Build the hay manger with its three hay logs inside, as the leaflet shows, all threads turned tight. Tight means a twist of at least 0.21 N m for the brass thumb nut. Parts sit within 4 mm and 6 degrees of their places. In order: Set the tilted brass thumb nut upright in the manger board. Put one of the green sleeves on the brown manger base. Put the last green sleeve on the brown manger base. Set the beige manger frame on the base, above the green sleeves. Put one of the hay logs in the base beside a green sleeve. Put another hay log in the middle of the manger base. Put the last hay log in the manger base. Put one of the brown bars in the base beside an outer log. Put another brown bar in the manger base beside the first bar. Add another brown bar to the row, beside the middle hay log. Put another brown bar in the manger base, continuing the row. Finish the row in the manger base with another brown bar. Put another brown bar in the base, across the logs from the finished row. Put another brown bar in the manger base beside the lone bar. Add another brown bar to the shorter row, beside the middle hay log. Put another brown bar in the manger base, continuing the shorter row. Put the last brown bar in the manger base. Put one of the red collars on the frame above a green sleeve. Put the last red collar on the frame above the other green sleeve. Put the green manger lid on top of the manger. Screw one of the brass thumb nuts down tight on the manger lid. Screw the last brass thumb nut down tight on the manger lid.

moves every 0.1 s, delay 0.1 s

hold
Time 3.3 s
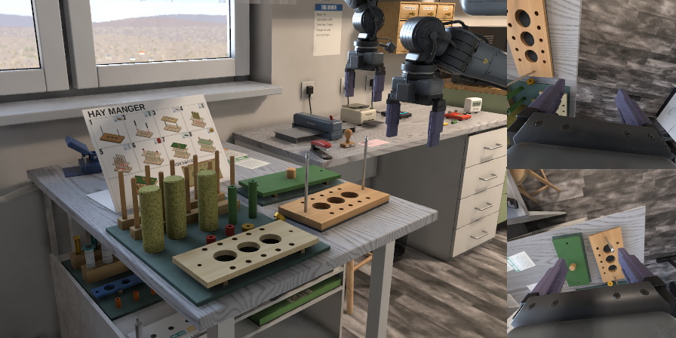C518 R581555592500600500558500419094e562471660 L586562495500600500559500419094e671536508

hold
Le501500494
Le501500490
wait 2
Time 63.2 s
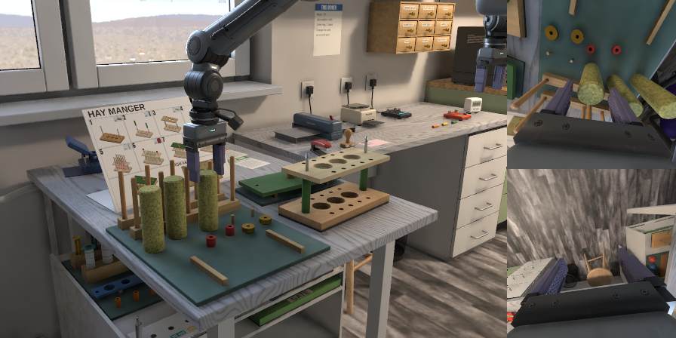C518 R691555632500600500418500442094e759471650 L473589516500600500431500427066e529477492

hold
L500499500500500500470
hold
hold
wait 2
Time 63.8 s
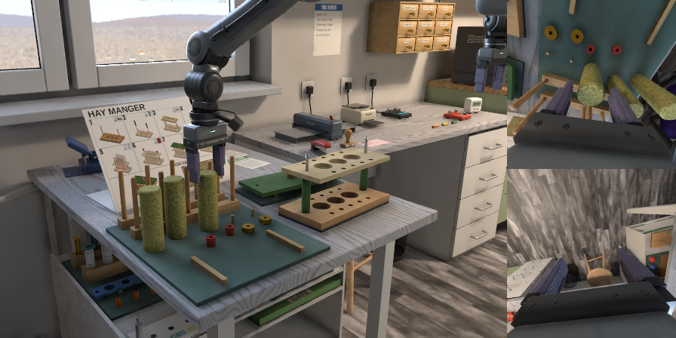C518 R691555632500600500418500442094e759471650 L473590516500600500431500427066e529477492

hold
hold
hold
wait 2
L500489500
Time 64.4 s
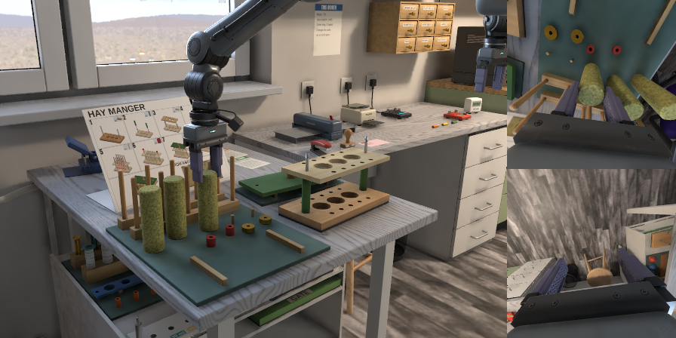C518 R691555632500600500418500442094e759471650 L473590516500600500431500427047e529477492

L501475501
L505463503
L512456506
L523459512500505500500
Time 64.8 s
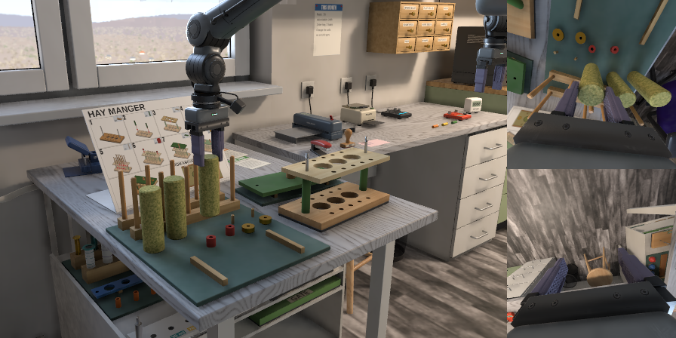C518 R691555632500600500418500442094e759471650 L475577517500600500431500427047e530471486

L532466517500510500500
L540473521500511499500
L544476523500511499500
L544476524500511499500
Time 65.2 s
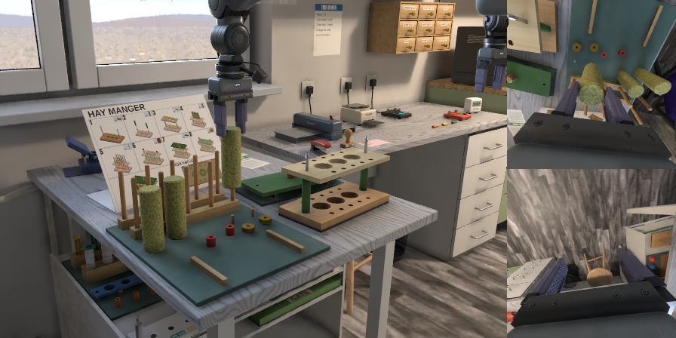C518 R691555632500600500418500442094e759471650 L490563524499600500422499437047e533464475

L545477523500510499500
L546480524500510499500
L547485525500511499500
L548491525500512499500
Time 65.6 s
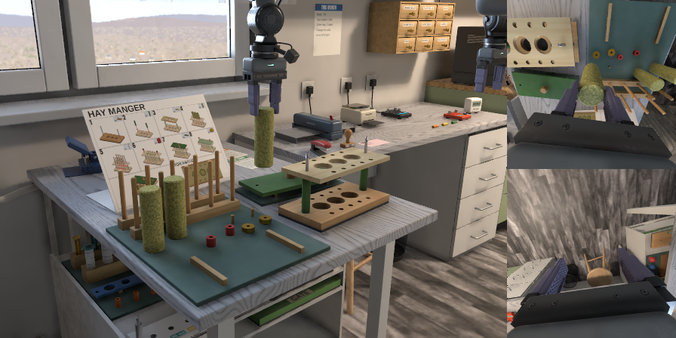C518 R691555632500600500418500442094e759471650 L508554533499600500414499449047e535461470

L550495526500512499500
L550496526500512500500e491501516
L549496526500512500500e490501521
L548496526500511499500e489503525
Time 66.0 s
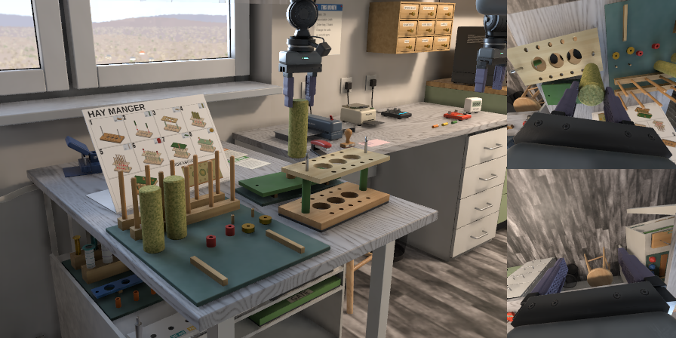C518 R691554632500600500418500442094e759471650 L532551545499600500405499468047e533462475

L549496525500511499500e488504532
L549495526500512499500e488503539
L548496525500512499500e488497544
L542497522500511499500e490490544
